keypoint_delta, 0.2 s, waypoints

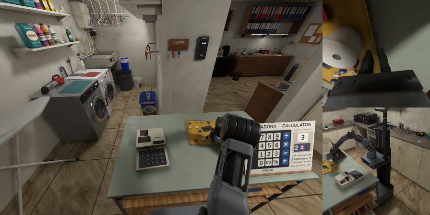R 379 669 515, 0 100 0, -4 0 -100, 18. Base. Camera 702, 0 57 82, 100 0 0

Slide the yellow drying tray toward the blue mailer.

R500512501501500499501500499 B500500500
